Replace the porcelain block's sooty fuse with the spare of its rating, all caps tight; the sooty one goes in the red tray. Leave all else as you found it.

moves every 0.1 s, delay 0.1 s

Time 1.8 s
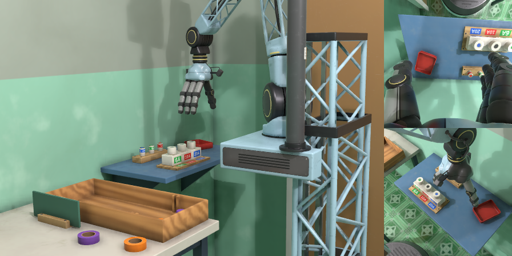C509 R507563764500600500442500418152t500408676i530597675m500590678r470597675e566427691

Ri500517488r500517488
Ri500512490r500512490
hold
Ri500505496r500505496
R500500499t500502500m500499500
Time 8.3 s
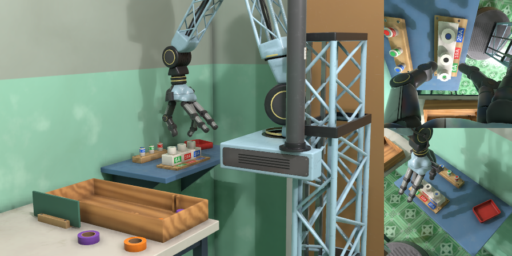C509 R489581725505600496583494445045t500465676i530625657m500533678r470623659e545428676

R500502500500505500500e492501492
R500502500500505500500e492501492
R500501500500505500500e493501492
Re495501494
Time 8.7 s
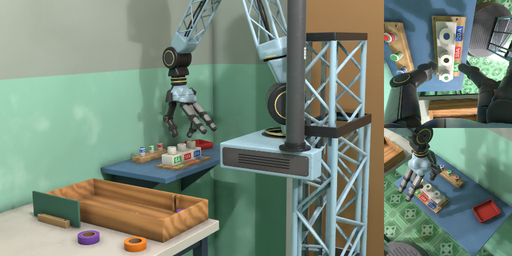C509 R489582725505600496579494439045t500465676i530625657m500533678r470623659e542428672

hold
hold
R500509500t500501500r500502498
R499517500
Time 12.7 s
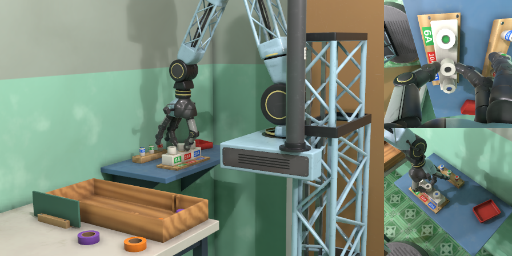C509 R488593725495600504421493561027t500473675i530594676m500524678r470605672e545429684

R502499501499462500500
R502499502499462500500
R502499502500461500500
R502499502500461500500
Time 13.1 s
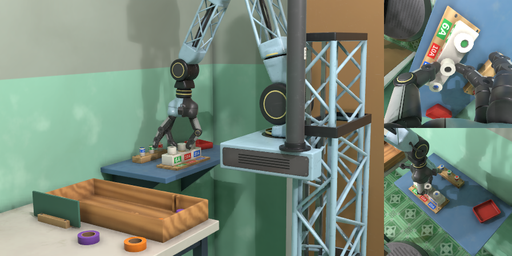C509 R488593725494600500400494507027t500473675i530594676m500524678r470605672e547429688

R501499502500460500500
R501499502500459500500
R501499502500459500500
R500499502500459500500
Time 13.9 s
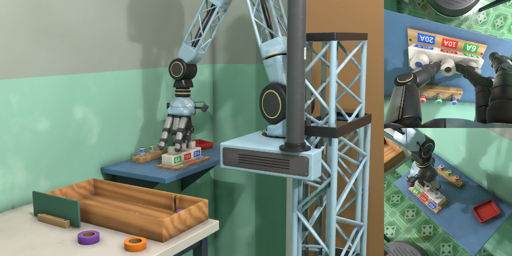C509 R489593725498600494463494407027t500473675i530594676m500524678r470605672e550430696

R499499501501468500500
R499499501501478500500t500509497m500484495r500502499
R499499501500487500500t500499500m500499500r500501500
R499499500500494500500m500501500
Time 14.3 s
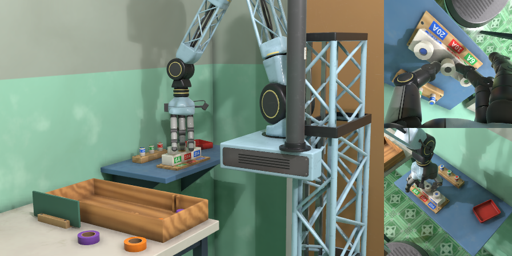C509 R488593725500600494506494400028t500473675i530594676m500524678r470605672e551431699

R500499500500498500500
R500500500t500499500
Rt500499500i500502499m500500499r500502499
Rt500495500i500504498m500504499r500503498
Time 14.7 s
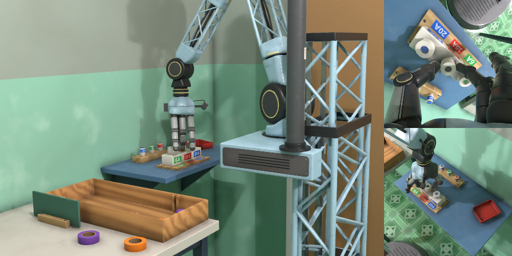C509 R488592726501600494509494401032t500471676i530594676m500527679r470604673e551431700

Rt500495500i500516492m500505499r500509494
Ri500520489r500513491
R501500500500507500500t500499500i500516490m500502500r500512491
R501499500500517500500i500514490r500510492
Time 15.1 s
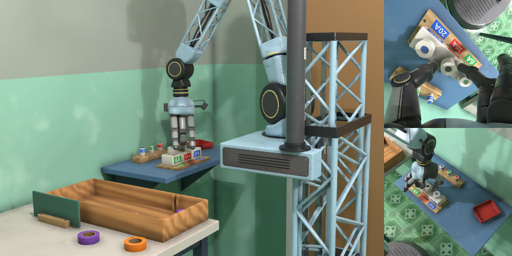C509 R488592726500600494508494400041t500467676i530612667m500531678r470614666e551431700

R500498499500530500500i500510492r500508493
R500497499500541500500i500507494
R501497500500545500500r500504497
R501498500500545500500i500504496r500504496
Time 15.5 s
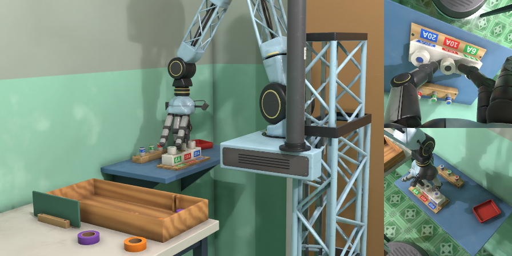C509 R488592725498600495459494409040t500468675i530621660m500531678r470621660e551430696

R501500500500544500500i500503497r500503497
R501501500500542500500t500497501
R501500500500541500500t500498501
R500499500500541500500t500499500i500503497
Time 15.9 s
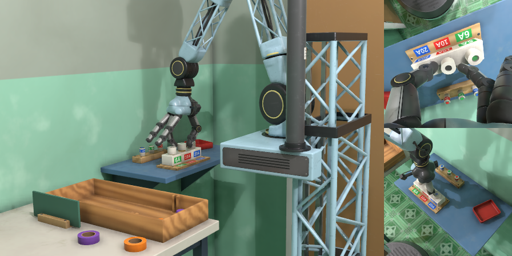C509 R489592725495600497412494453041t500467676i530620661m500531678r470625657e550429691

R500500499500540500500
R500500499500539500500i500503497
R500500500500538501500i500503497
R500500500500538501500i500506494
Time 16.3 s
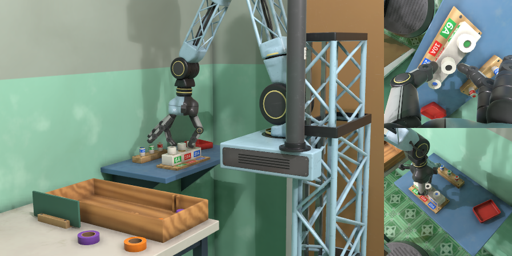C509 R489591725494600501401494512042t500467676i530618663m500531678r470625657e549429688

R500500499500537500500
R500499499500537500500
R500499499500537500500
R500500499500537500500
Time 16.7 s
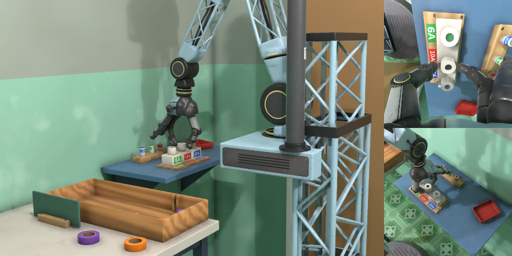C509 R489591725495600504424494564042t500467676i530619662m500531678r470625657e548428684

R499501500500537500500
R499500500500537500500
R500500500500537500500
R500500500500538500500
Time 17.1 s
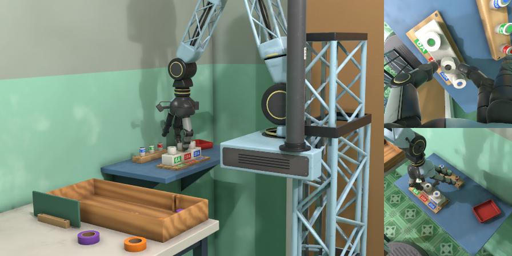C509 R488591725498600506470494595042t500467676i530619662m500531678r470625657e545429682

R499500500500539500500
R499500500500540500500
R499500500500541500500
R499500500500542500500
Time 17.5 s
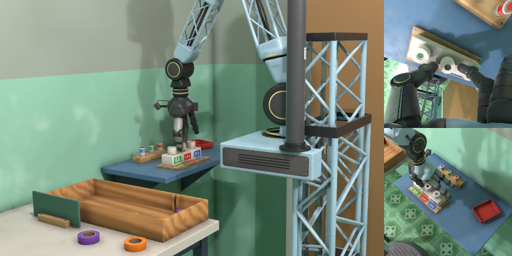C509 R488591725501600506530494595042t500467676i530619662m500531678r470625657e542429680

R500500500500543500500
R500500500500544500500
R499500500500546500500
R499500500500547500500
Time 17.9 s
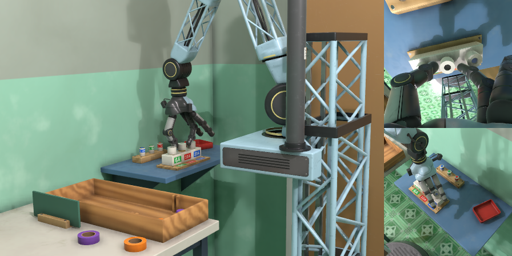C509 R488591725505600504582494556041t500467675i530619662m500531678r470625657e538430678

R500500501500548500500
R500500501500548500500
R500501501500548500500
R500503501500547500500
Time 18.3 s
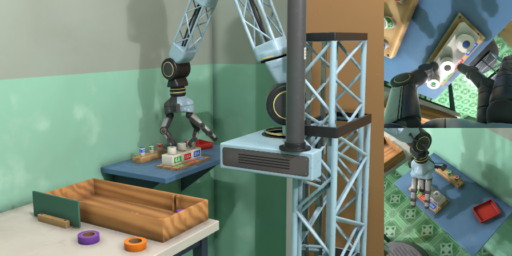C509 R488591725506600500599494487041t500467675i530619662m500531678r470625657e535431675

R500504501499539500500t500504500m500497500
R501503500499529500500m500496500
R501502500500516500500t500504500
Rt500504500m500496500
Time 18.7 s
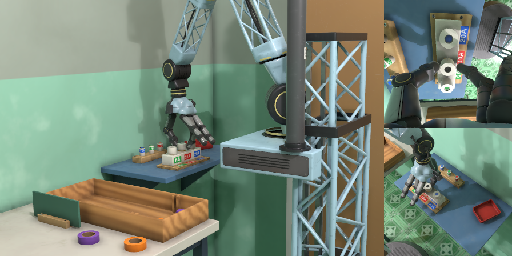C509 R488593725505600496578494438035t500470675i530619662m500528678r470625657e531432674

R500500500500501500500t500504500m500496500
R500499500500500500500t500499500
Rm500500501
R500500500500499500500t500504499i500505496m500494498r500498502
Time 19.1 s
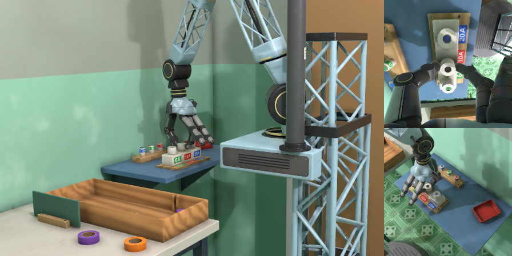C509 R488593725505600496577494436031t500471676i530619662m500526678r470625657e530432674

R500500500500492500500t500510497i500501499m500486495r500493506
R500500500500481500500t500515496i500497503m500480493
R500500500500469500500t500513496i500493506r500492506
R500499500500458500500t500513496i500493505r500492506
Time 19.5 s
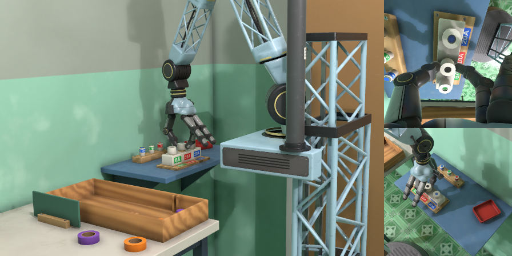C509 R488593725505600497588494453027t500473675i530617664m500524677r470619662e531432674

R500499499500453500500i500493505r500492506
R500499499500453500500r500492505
R501499499500453500500r500492505
R501500499500453500500i500501499m500481493r500492505
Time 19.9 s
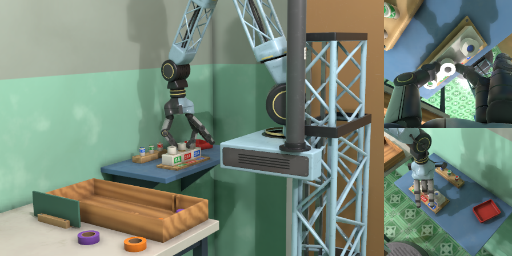C509 R488593725506600501598494521027t500473675i530607671m500524677r470609669e534431676

R501500499500453500500r500492505
R501499499500454500500r500492504
R501499499500455500500
R501499499500457500500
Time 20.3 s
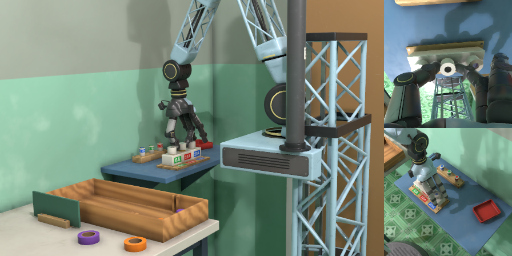C509 R488593725504600505560494579027t500473675i530603673m500524677r470599675e538430678

R501499499500458500500r500497501
R502500499500458500500
R502499500500459500500
R502499500500460500500
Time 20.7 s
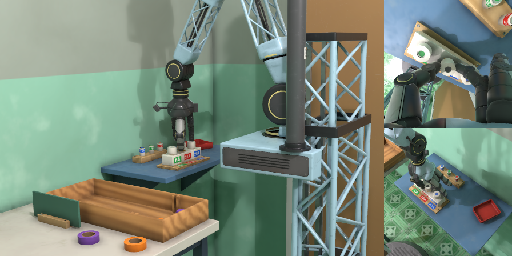C509 R488593725500600506500494600027t500473675i530603673m500524677r470595676e541429681

R502500500500460500500
R502499500500461500500
R502499500500462500500
R502500500500463500500
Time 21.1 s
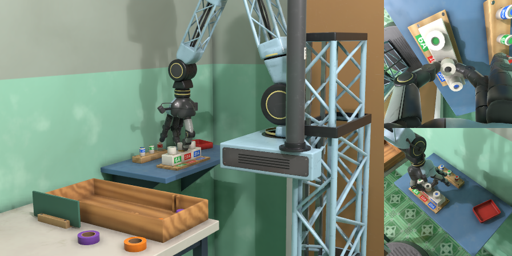C509 R488592725496600505443494582027t500473675i530603673m500524677r470595676e545429683

R502500500500463500500
R501499501500462500500
R501499501500462500500
R501500501500462499500
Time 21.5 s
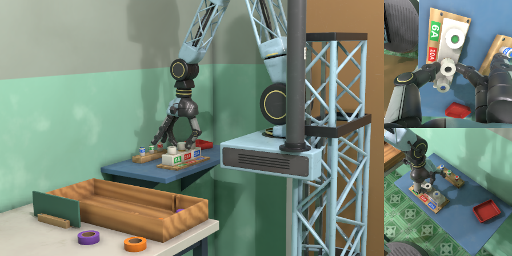C509 R488592725494600503408493538027t500473675i530603673m500524678r470595676e547429686

R501500501500462499500
R501499501500462500500
R501499501499461500500
R501500501499460500500
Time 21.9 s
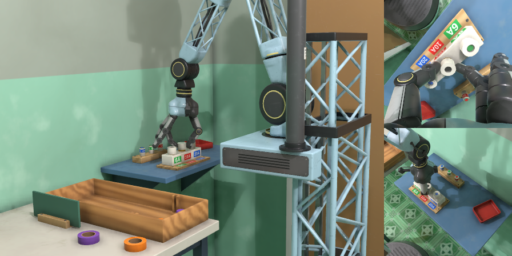C509 R488592725494600499402494480027t500474675i530603673m500524678r470595676e549429689

R501500501500459500500
R501499501500458500500
R500499501500458500500
R500500501500457500500
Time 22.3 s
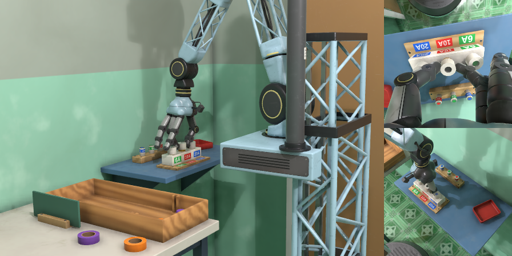C509 R488592725496600496433494426027t500474675i530603673m500524678r470595676e550430694

R500500500500456500500
R500499500500459500500
R500499500500467500500
R500500500500476500500t500507498i500503498m500488496
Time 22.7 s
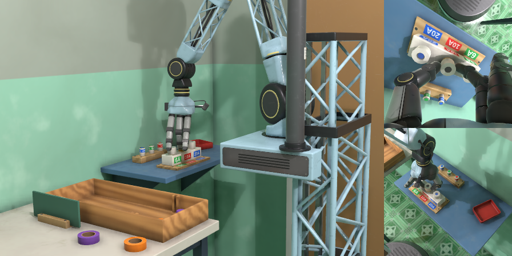C509 R488592725499600494489494401027t500474675i530603673m500524678r470595676e551431698

R500500500500485500500t500501500i500501500m500498500
R501500500500492500500t500499500m500501500
hold
Rt500499500i500500501
